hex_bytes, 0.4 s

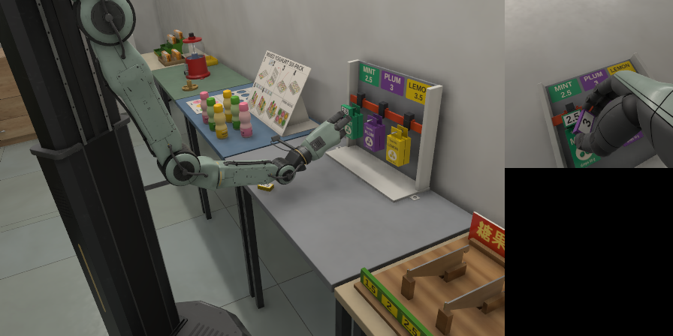R 229 546 1250, 56 5 83, 65 -65 -39, 42, tips 19 25 148, 31 86 150, 8 86 149, -13 52 67. Base. Camera 715, -5 48 87, 100 10 0

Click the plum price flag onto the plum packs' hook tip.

76197B7535747A0ACEC43800800800800800800800800800800800800800800800
